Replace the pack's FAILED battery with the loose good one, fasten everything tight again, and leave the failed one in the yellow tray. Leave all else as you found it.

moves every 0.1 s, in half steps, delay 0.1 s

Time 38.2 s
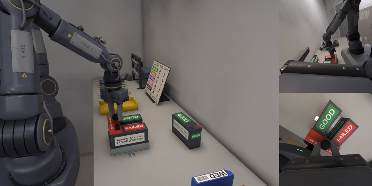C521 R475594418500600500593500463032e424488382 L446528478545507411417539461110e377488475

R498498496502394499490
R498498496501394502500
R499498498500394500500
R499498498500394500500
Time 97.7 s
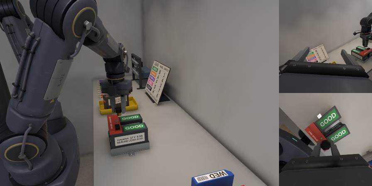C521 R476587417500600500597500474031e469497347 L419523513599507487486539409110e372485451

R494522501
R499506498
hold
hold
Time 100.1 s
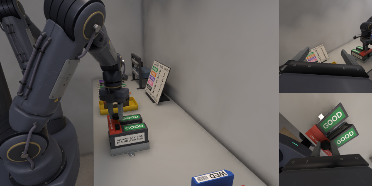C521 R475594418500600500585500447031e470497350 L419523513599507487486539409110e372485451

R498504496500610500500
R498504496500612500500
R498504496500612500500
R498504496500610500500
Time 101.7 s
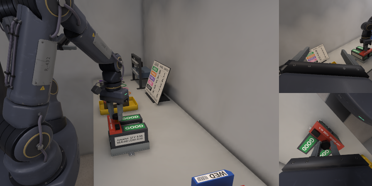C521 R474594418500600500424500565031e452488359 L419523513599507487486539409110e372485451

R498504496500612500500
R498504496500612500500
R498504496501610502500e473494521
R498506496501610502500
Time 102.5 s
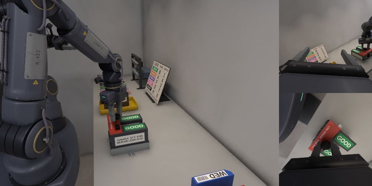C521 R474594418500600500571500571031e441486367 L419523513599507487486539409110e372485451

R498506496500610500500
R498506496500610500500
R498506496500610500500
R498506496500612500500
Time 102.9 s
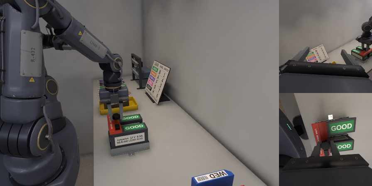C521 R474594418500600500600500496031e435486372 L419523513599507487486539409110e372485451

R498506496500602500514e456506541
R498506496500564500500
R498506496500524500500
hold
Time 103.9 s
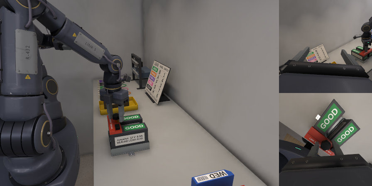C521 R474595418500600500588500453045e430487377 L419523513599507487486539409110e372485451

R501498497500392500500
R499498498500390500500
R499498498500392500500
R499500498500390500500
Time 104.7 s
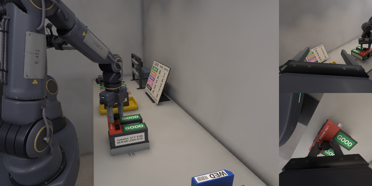C521 R474595418500600500542500591045e444487366 L419523513599507487486539409110e372485451

R501500497500392500500
R499500498500394500500
R499498498500392500500
R499498498500390500500
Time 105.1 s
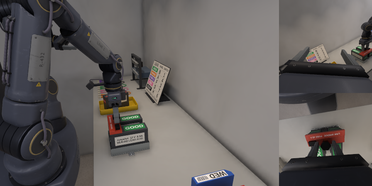C521 R475595418500600501463500593045e449487362 L419523513599507487486539409110e372485451

R499500498500390500500
R499500498500388500500
R499498498500390500500
R499498498500392500500
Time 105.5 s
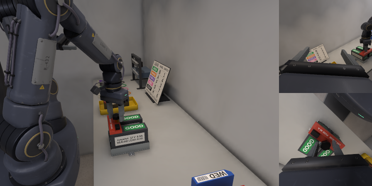C521 R475595418500600500406500534045e454489359 L419523513599507487486539409110e372485451

R499500498500392500500
R499500498502390499500e513506491
R499498498502390499500
R498498496500390500500
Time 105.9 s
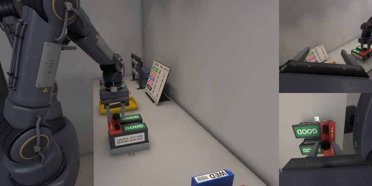C521 R475595418500600501416500446045e457490356 L419523513599507487486539409110e372485451

R498500496500392500500
R499500498500390500500
R499498498499390498500
R499498498502392499500
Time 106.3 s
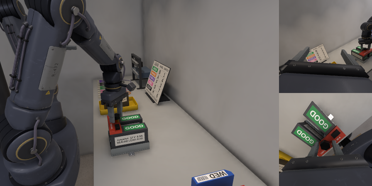C521 R474595418499600500472500404045e462492354 L419523513599507487486539409110e372485451

R499498498502390499500
R499500498500392500500
R499500498500390500500
R499498498500390500500
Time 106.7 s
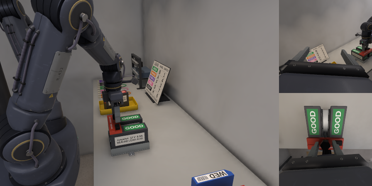C521 R474595418500600500552500415045e467495352 L419523513599507487486539409110e372485451

R499498498500390500500
R499498498500398500500
R499500498500438500500
hold
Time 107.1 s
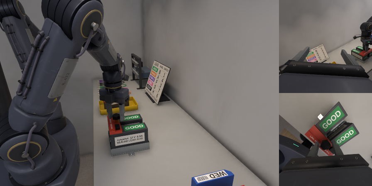C521 R475594418500600500597500474045e471498350 L419523513599507487486539409110e372485451

hold
R499498498502500499473
hold
hold
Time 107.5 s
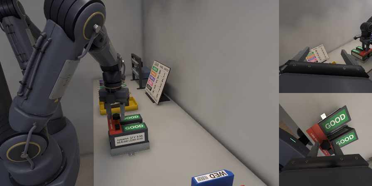C521 R475594418500600500598500478045e471498349 L419523513599507487486539409110e372485451

hold
hold
hold
hold
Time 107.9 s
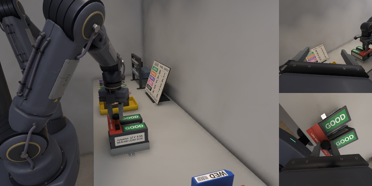C521 R474594418500600500598500478032e471498349 L419523513599507487486539409110e372485451

hold
R499500498500546500500
R499500498500592500500
R499500498500608500500
R499500498500610500500
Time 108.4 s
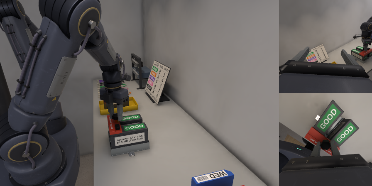C521 R474594418500600500564500423032e468496351 L419523513599507487486539409110e372485451

R499500498500608500500
R501500497500608500500
R501500497500608500500
R501500497500608500500
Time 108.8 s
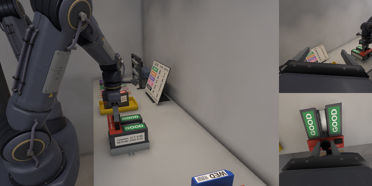C521 R474594418500600500499500400032e463493353 L419523513599507487486539409110e372485451

R501500497500612500500
R501500497500610500500
R500500496500606500500e474488514
R500500496500608500500
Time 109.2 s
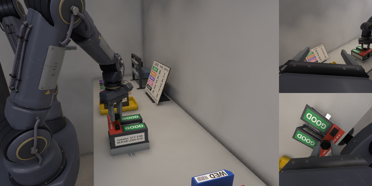C521 R474595418500600500425500434032e458491356 L419523513599507487486539409110e372485451

R500500496500608500500
R500500496500610500500
R500500496500610500500
R500500496500608500500
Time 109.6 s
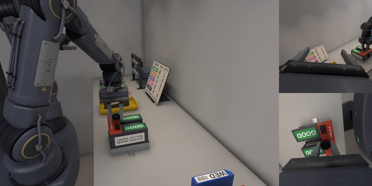C521 R475595418500600500400500510032e454489359 L419523513599507487486539409110e372485451

R498500496500608500500
R498500496500610500500
R498500496500608500500
R498500496500608500500
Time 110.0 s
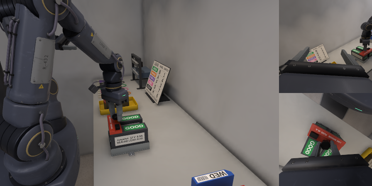C521 R475595418500600500448500585032e449488362 L419523513599507487486539409110e372485451

R498500496500608500500
R498500496500610500500
R498500496500610500500
R498500496500608500500
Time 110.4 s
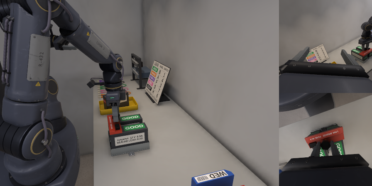C521 R475595418500600500519500598032e445487365 L419523513599507487486539409110e372485451

R498500496500606500500
R498500496500608500500
R498500496500612500500
R499500498500608500500
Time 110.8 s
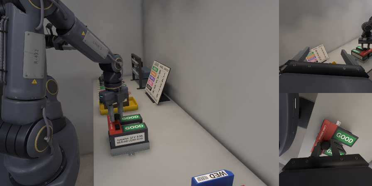C521 R475595418500600500584500554032e439486369 L419523513599507487486539409110e372485451

R499500498500608500500e464502530
R499500498500610500500
R499500498500610500500
R499500498500600500513
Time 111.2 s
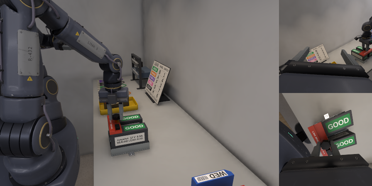C521 R474595418500600500597500474032e431487375 L419523513599507487486539409110e372485451

R499500498500562500500e472506528
hold
R499500498500502500500
hold
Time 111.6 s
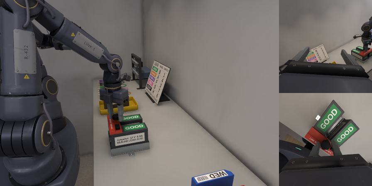C521 R474595418500600500586500449045e427487378 L419523513599507487486539409110e372485451

hold
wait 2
R501500497500454500500
R501500497500408500500
R501498497500394500500
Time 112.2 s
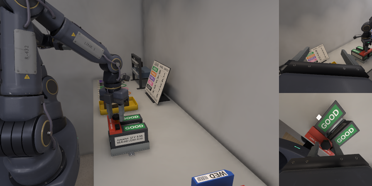C521 R474595418500600500596500470045e431487376 L419523513599507487486539409110e372485451

R499498498500392500500
R499500498500392500500
R499500498500392500500
R500500496500394500500
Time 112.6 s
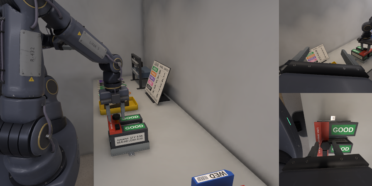C521 R474595418500600500587500549045e438486370 L419523513599507487486539409110e372485451

R500498496500390500500
R499498498500392500500
R499498498501392502500
R499500498498392501500
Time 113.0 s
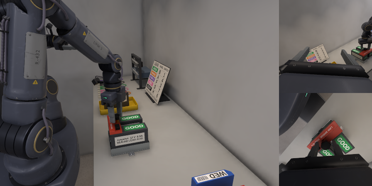C521 R474595418500600500522500597045e444487365 L419523513599507487486539409110e372485451

R499500498500394500500
R499500498500390500500
R499498498500392500500
R499498498500392500500
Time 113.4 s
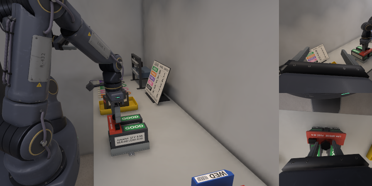C521 R474595418500600500444500583045e449488362 L419523513599507487486539409110e372485451

R499500498500392500500
R499500498500394500500
R499500498500392500500
R499498498500390500500
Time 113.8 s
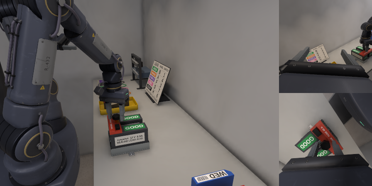C521 R474595418500600500401500516045e454489359 L419523513599507487486539409110e372485451

R499500498500392500500
R499500498500390500500
R498500496500390500500
R499498498500392500500
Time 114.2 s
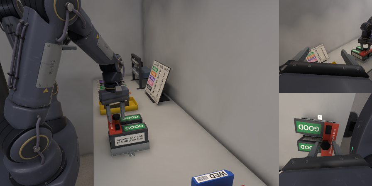C521 R474595418500600500421500438045e459491356 L419523513599507487486539409110e372485451

R499498498500392500500e514506492
R501500497500392500500
R499500498500392500500
R499500498500394500500
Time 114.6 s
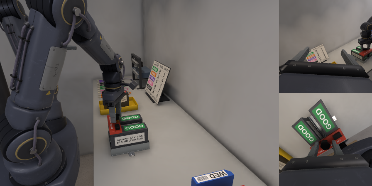C521 R474595418500600500502500400045e463493354 L419523513599507487486539409110e372485451

R499498498500394500500
R498498496500390500500
R499500498500390500500
R499500498500390500500
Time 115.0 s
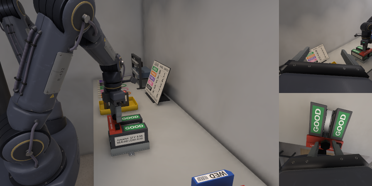C521 R474595418500600500567499426045e467495352 L419523513599507487486539409110e372485451

R499500498500398500500
R499500498500436500500
hold
hold
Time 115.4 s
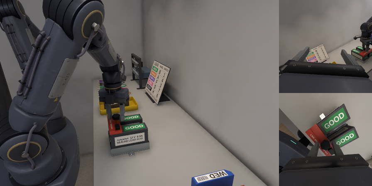C521 R475595418500600500597499476045e471498350 L419523513599507487486539409110e372485451

R499498498501500502473
hold
hold
hold
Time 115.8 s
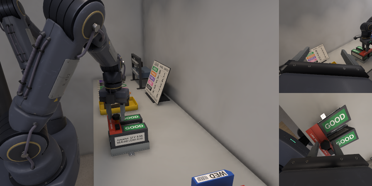C521 R475595418500600500597500476039e471498350 L419523513599507487486539409110e372485451

hold
hold
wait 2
R499500498499546498500
R499500498499592498500
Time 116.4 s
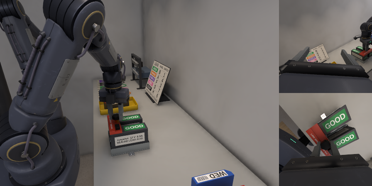C521 R474595418499600500596500472031e470497350 L419523513599507487486539409110e372485451

R499500498501610497500
R499500498501610497500
R501500497499610498500
R501500497499608498500
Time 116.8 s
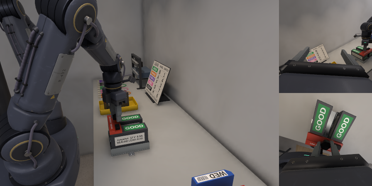C521 R474595418500600500537500407031e465494352 L419523513599507487486539409110e372485451

R501500497499610498500
R501500497499610498500
R501500497499610498500
R501500497499610498500
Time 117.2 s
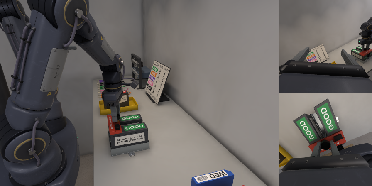C521 R474595418500600501456501410031e460492355 L419523513599507487486539409110e372485451

R501500497499608498500
R501500497500610500500
R500500496500610500500e473490517
R500500496500610500500
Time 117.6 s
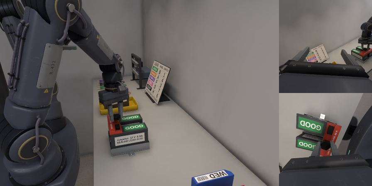C521 R474595418501600500408501461031e456490358 L419523513599507487486539409110e372485451

R500500496500610500500
R500500496500608500500
R500500496500610500500
R500500496500608500500
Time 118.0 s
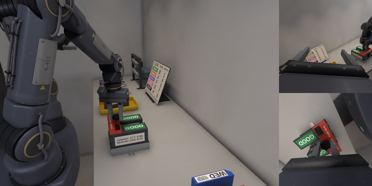C521 R475595418501600500409501541031e451488361 L419523513599507487486539409110e372485451

R498500496500610500500
R498500496500612500500
R498500496500610500500
R498500496500606500500
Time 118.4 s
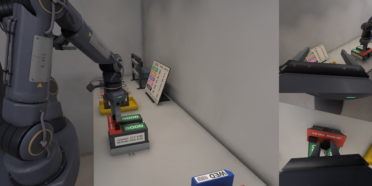C521 R475595418500600499469501595031e446487364 L419523513599507487486539409110e372485451

R498500496502608499500
R498500496501608497500
R498500496500610500500
R498500496500608500500
